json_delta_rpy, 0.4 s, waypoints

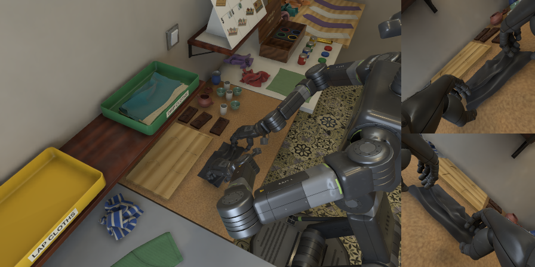R 424 -55 44, 6 4 -100, 98 18 7, 33, tips 15 23 124, 21 71 125, 4 71 125, -12 72 122, -28 74 110. L 428 128 45, 6 -4 -100, -98 20 -7, 34, tips 15 -22 124, 21 -71 126, 4 -71 125, -13 -72 122, -28 -74 109. Base. Camera 142 795 1047, 35 -60 -72, -87 -50 0

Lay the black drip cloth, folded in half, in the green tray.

{"right": {"position": {"x": -4.8, "y": 0.1, "z": -31.3}, "rotation": {"roll": 0.2, "pitch": 0.5, "yaw": -0.5}, "thumb": {"thumb_x": 0.1, "thumb_y": -0.3, "thumb_z": 0.0}, "index": {"index_x": 0.0, "index_y": 0.2, "index_z": 0.0}, "middle": {"middle_x": 0.0, "middle_y": 0.1, "middle_z": 0.0}, "ring": {"ring_x": 0.1, "ring_y": -0.6, "ring_z": -0.1}, "little": {"little_x": 0.1, "little_y": 0.2, "little_z": 0.0}}, "left": {"position": {"x": -1.7, "y": 0.4, "z": -31.2}, "rotation": {"roll": -0.2, "pitch": 0.2, "yaw": 0.7}, "thumb": {"thumb_x": 0.2, "thumb_y": -0.1, "thumb_z": 0.0}, "index": {"index_x": -0.1, "index_y": 0.7, "index_z": 0.0}, "middle": {"middle_x": 0.0, "middle_y": -0.1, "middle_z": 0.0}, "ring": {"ring_x": 0.0, "ring_y": -0.1, "ring_z": 0.0}, "little": {"little_x": 0.1, "little_y": 0.4, "little_z": 0.0}}, "base": {"forward": 0.0, "left": -0.1, "turn_left": 0.0}}
